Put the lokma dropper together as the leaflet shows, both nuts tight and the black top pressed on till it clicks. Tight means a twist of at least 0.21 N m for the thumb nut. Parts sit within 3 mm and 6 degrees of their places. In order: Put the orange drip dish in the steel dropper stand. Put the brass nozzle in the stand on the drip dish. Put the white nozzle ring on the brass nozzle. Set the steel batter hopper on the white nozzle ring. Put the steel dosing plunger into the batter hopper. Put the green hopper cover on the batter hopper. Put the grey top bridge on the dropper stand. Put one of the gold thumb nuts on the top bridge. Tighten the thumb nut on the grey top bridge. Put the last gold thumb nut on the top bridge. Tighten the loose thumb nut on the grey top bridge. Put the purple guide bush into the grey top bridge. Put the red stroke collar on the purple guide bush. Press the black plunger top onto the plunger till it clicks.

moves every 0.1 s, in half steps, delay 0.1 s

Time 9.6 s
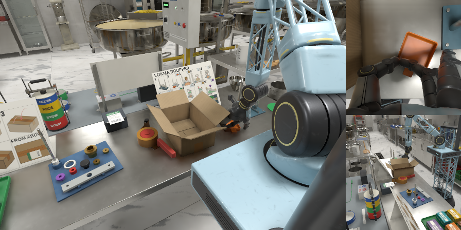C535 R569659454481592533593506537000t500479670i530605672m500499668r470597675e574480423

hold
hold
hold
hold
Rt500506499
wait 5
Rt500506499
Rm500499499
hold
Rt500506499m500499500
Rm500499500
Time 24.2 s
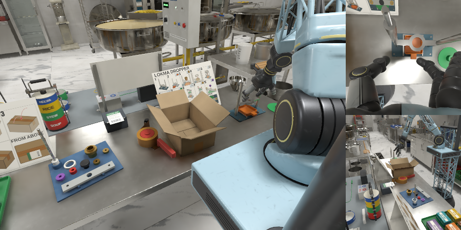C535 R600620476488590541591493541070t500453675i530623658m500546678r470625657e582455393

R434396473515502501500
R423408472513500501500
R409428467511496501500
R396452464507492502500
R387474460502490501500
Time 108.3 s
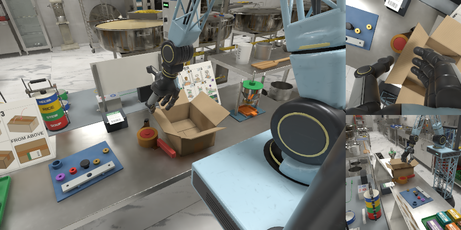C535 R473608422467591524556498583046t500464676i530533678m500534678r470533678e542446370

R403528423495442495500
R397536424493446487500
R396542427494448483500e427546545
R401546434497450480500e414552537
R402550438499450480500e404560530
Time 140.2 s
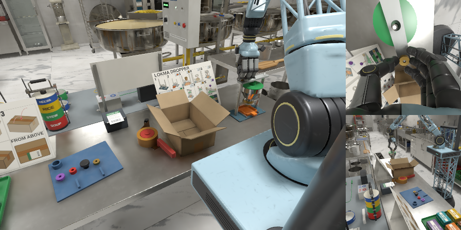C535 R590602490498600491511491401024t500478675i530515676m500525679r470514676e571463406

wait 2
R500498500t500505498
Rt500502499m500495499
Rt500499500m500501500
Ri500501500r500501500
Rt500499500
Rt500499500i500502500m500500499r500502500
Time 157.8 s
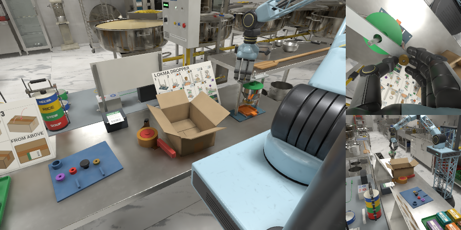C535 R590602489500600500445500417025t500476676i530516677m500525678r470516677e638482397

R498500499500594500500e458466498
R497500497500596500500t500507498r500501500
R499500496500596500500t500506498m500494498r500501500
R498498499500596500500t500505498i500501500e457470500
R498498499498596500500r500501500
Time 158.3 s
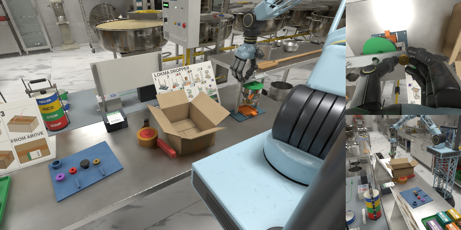C535 R590602489500600500401500488025t500476676i530516677m500524678r470516677e626473397

R500500498498596500500t500506498
R498500499500596500500t500507498r500499500
R498498499500598500500t500508497i500499500m500493498e454476499
R498498499500598500500
R498500500500598500500t500509497i500498500
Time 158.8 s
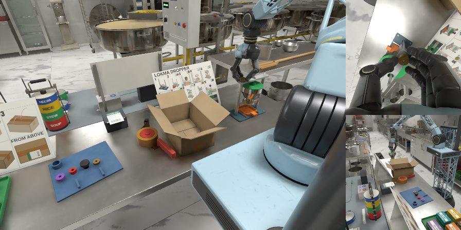C535 R590602489499600500429500570025t500476675i530516677m500524678r470516677e614467397

R498498500500598498500t500508498i500499500e457482502
R498498500500598498500
R500498502500598500500t500507498
R498498500500600500500
R499498502500600500500t500506498i500501500e459490502
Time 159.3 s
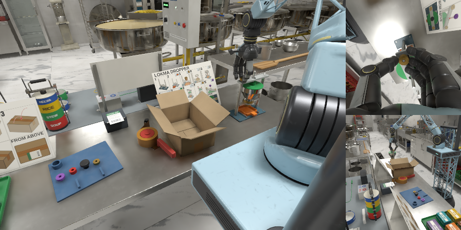C535 R590602489500600499513501599025t500476676i530515677m500524678r470515677e602462398

R500498502502598500500r500501500
R500498502502598500500m500494498
R500498502500598498500
R500498502500598500500e462494505
R500498502500598500500t500507498
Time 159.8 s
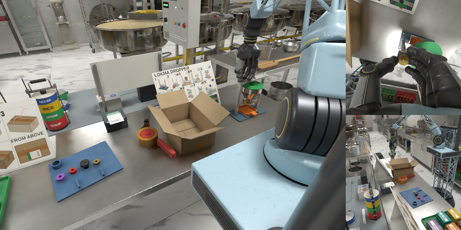C535 R590602489500600500587500550025t500476676i530516677m500524678r470516677e591460399

R502498500500598500500i500499500m500493498r500499500
R502500500500596498500e464498503
R502498500500594498500
R502498500500594500500
R502500500500594500500
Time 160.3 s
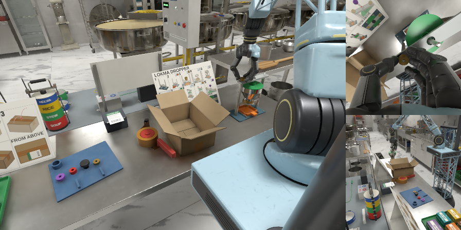C535 R590602489500600500593500463025t500476676i530515677m500524678r470515677e581460400

R502500500500594500500i500501500m500494498
R502498500500594498500t500506498r500501500e466500504
R502498500500594498500
R502500500500586500500
R500500498500570500500
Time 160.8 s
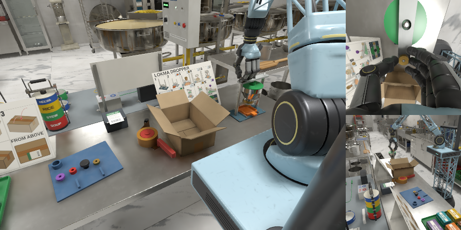C535 R590602489500600500539500408025t500476676i530516677m500524678r470516677e573460401

R500498498500548500500t500507498
R501498498500522500500r500499500
hold
hold
Rt500506498m500495499
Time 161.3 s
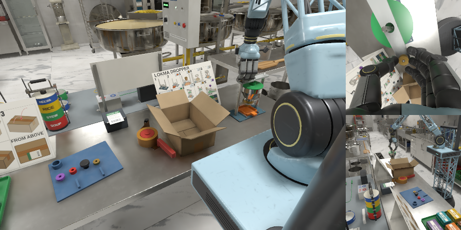C535 R590602489499600500502500400025t500476676i530516677m500524678r470516677e569460402

Rt500502499m500498499
Rt500499500m500501500r500501500
Ri500501500
Ri500502500m500501500r500502500
R500500500t500499500m500501500r500502500
Rt500498500i500503500m500503500r500503500
Rt500494500i500508501m500506500r500508501
Rt500494500i500510501r500511501
Rt500496500m500503500
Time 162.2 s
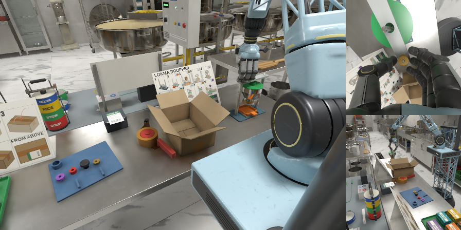C535 R590602489500600500503500400035t500470676i530522677m500529678r470522677e569460402

Ri500505501m500499500
Rm500499499r500503500
Ri500502500m500499500
R500494500
R500488500
R500490500500484500500
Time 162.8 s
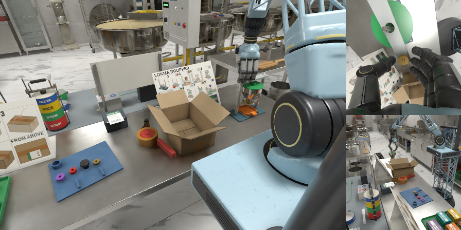C535 R590601489500600500503500400038t500468676i530529678m500530678r470530678e569459401

R500496500500462498500
R500500500500436500500
R498500500500416500500
R500500498500406500500
R500500500500404500500
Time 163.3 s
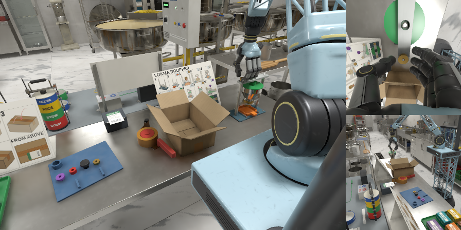C535 R590601489500600500560500420038t500468676i530530678m500529678r470530678e574459400

R500500500500404500500
R500498500500404500500
R500498500500404500500e542500496
R500500500500404500500
R502500500500406502500
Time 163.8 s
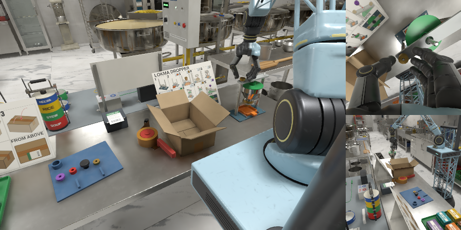C535 R590600489501600500600499498038t500468676i530530678m500529678r470530678e584459399

R500500498499406502500
R500500498500404500500
R500500500500404500500e540506496
R500500500500404500500
R500500500500404500500
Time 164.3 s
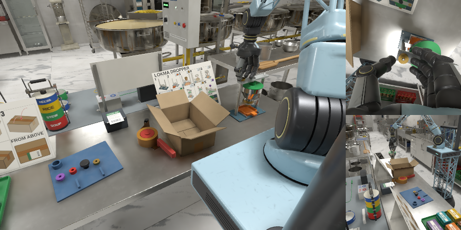C535 R590600489500600500564500577038t500468676i530530678m500529678r470530678e594460398

R500500500500404500500
R500500500500404500500e545512497
R500500500498406500500
R500500500498406500500
R498500500500404500500
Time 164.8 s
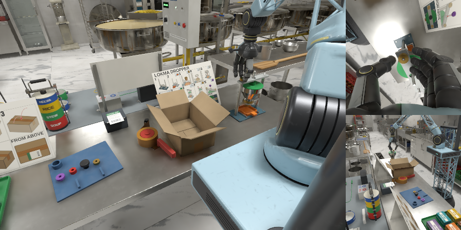C535 R590600489500600500480500598038t500468676i530530678m500529678r470530678e604463397

R500500498500404500500e547514497
R501500498500404500500
R502502500500404502500
R498500500500404500500
R498500500500406500500e548524501
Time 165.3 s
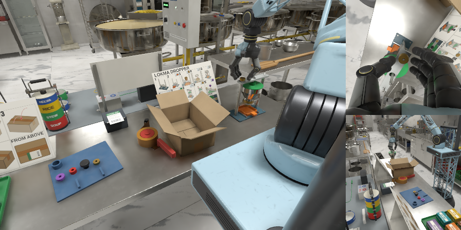C535 R590601489500600500415500553038t500468676i530530678m500529678r470530678e614466396

R500500502498406500500
R502500500498404500500
R500500500500404500500
R498502499500404500500e548532501
R500504500500404500500
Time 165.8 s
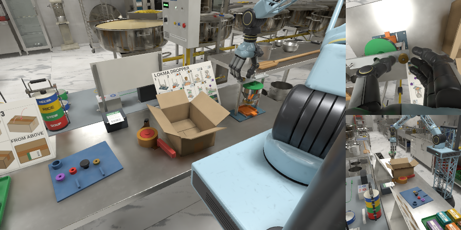C535 R590600489500600500409500459038t500468676i530530678m500529678r470530678e629474396

R500508502500414500500t500503500i500497500m500498500r500497500
R498508500500432500500t500504499i500499500r500499500
R498508499500454500500t500502500
R501504498500478500500t500504500i500497500m500496500r500497500
Rt500505500i500496500m500495500r500496500
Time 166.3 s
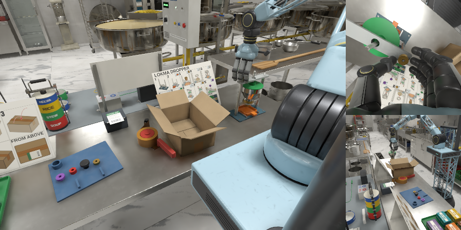C535 R590602489500600500444500417033t500471676i530528678m500527678r470528678e636480397

R498500500t500505500i500496500m500495500r500496500
Rt500505500i500496500m500495500r500496500
Rt500500499i500496500m500499500r500496500
Rt500502499i500501500m500498499r500501500
Rt500506498i500500499m500496499r500500499
Rt500510497i500498499m500495498r500498499
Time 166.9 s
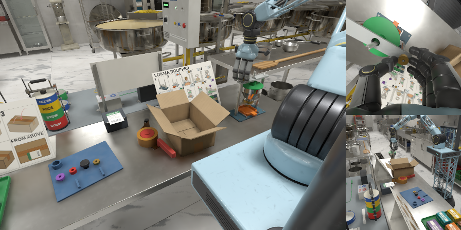C535 R590602489500600500444500417026t500474676i530523678m500524678r470523678e635480397

Rt500511497i500496499m500494498
hold
Rt500509497m500493498r500498500
Rm500492498
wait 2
R498500499500522500500e498496499
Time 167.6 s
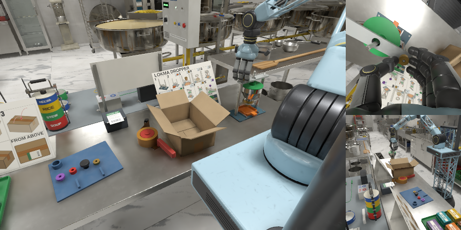C535 R590602489500600500444500417024t500476676i530520677m500524678r470520677e636480397

R498500499500546500500
R498498499500568500500
R498498499500584500500
R498500499500594500500
R498498499500596500500e456470498
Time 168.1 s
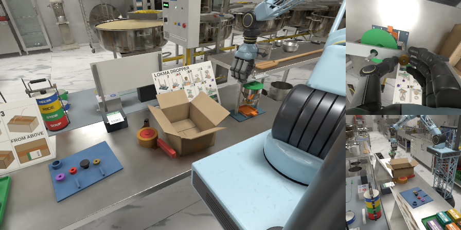C535 R590602489500600500409500459024t500476676i530520677m500524678r470520677e627474397

R498498499500598500500
R498500499500598500500
R498498499500598500500e454474499
R498498500500598500500
R498498500500598500500
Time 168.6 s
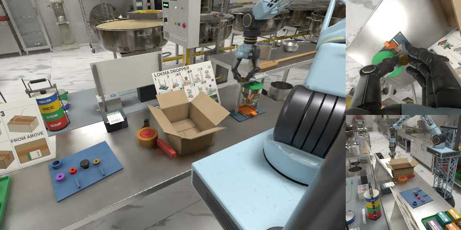C535 R590602489499600500411500546024t500476676i530519677m500524678r470520677e616467397

R498498500500598498500e455482501
R498498500500598498500
R500500502500598500500
R500498502502598500500
R500498502500596500500e459486502
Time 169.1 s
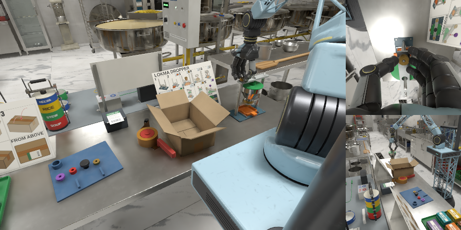C535 R590602489500600499473500596024t500476676i530519677m500524678r470520677e606464398

R500498502500596500500
R500498502500596498500
R500498502500598498500e462492503
R500498502500598500500
R502498501500596500500
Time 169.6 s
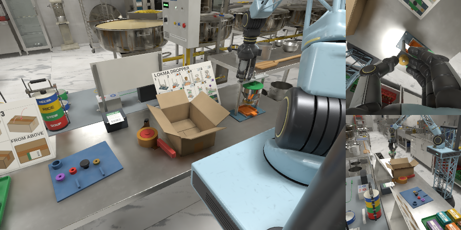C535 R590602489500600500559500581024t500476676i530519677m500524678r470520677e595461399

R502498501500596500500
R502498501500596498500
R502498500500596498500e463496501
R502498500500596500500i500499500m500491498r500499500
R504498499500598500500
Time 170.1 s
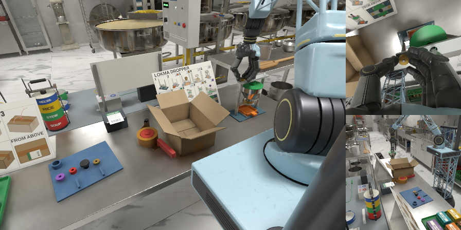C535 R590602489500600500600500495025t500476676i530519677m500524679r470520677e583460400

R502498500500598498500
R502498500500596498500
R502498500500596500500t500510497m500491497e467500502
R501500498500596500500
R501500498500596498500
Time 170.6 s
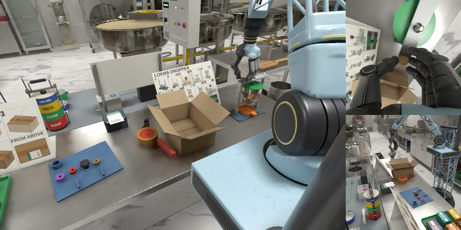C535 R590602489499600500557500418024t500476676i530519677m500524679r470519677e573460401

R501498498500586498500
R501498498500568500500
R501498498500544500500
R501498498500520500500
hold
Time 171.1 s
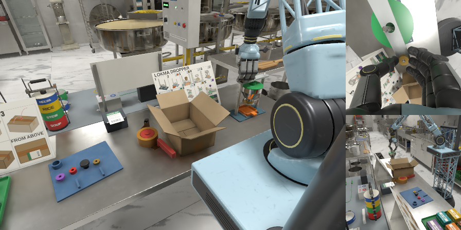C535 R590602489500600500499500400024t500476676i530519677m500524679r470519677e566461402

hold
Rt500507498m500493498
Rt500502499m500498499
Rt500499500m500501500
Ri500501500r500501500
Ri500502500m500501500r500502500
Rt500499500m500501500
Rt500497500i500504500m500503500r500504500
Rt500493500i500508501m500506500r500508501
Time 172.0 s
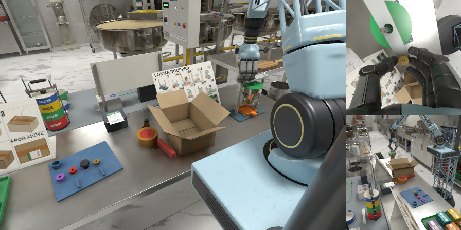C535 R590602489500600500499500400029t500473676i530520677m500526679r470520677e566461402

Rt500492499i500509501m500506499r500510501
Rt500495500i500508501
hold
Rr500502500
hold
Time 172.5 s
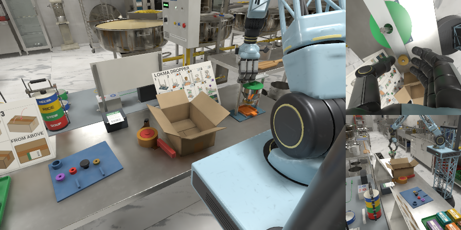C535 R590602489500600500499500400042t500466676i530531678m500532678r470531678e566460402

R494494501
R490488500500496500500
R487490497500478500500
R488496495500458500500
R494500493500432500500
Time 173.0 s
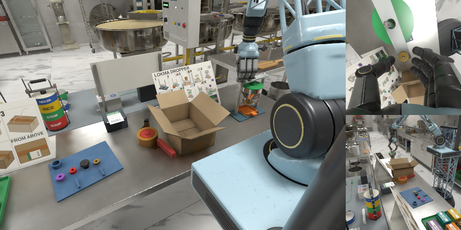C535 R588601489500600500515500401042t500466676i530531678m500532678r470531678e566459400

R500500492500414500500
R504500493500406500500
R506500492500404500500
R507500494500404500500
R509498494500404500500e544496493
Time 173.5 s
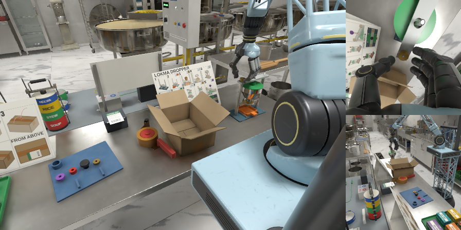C535 R589601487500600500584500446042t500466676i530531678m500532678r470531678e575458398

R509500496500404500500e546498495
R510500498500406500500e544500495
R506500501500406500500
R507500502500404502500
R509500504499404502500
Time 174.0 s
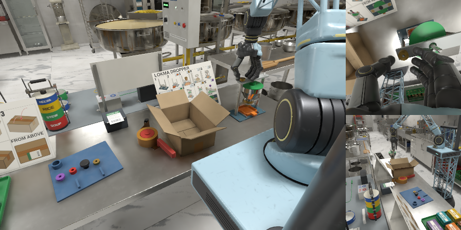C535 R591601486500600500595500533043t500466676i530531678m500532678r470531678e586458397

R509500504500406500500
R508500506500406500500
R503500505500404500500e545510499
R504500507500404500500
R504500509500404500500
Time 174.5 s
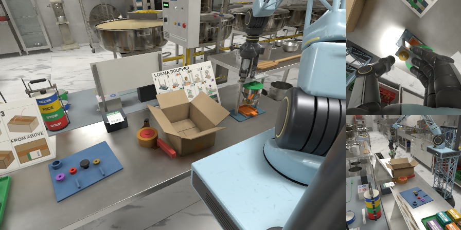C535 R593601488500600500534500594043t500466676i530531678m500532678r470531678e597460397

R500498510500404500500
R498500509500406500500
R498502507500406500500e546518503
R498500507498404500500
R498500507498404500500
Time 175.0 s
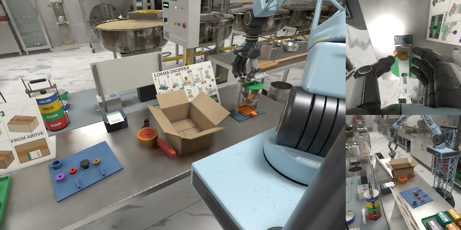C535 R592600490500600500447500585043t500466676i530531678m500532678r470531678e608464398

R493500506500406500500
R491500506500406500500
R491502504500402502500e547524505
R492506502500402502500t500502499i500499500m500499500r500499500e548528505
R494510499500420500500t500505499i500496500m500496500r500496500e538524505
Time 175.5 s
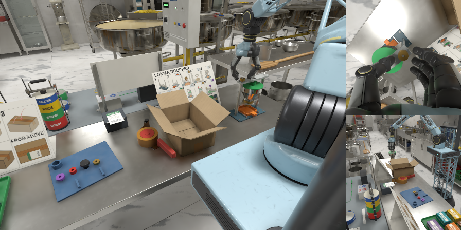C535 R591601492500600500401500511042t500466676i530531678m500532678r470531678e619470398

R494510499500442500500t500506500i500495500m500494500r500495500
R494508499500468500500t500508500i500492500m500492500r500492500
R500504500500488500500t500510500i500491500m500490500r500491500
Rt500505500i500496500m500495500r500496500
Rt500505500i500495500m500495500r500496500
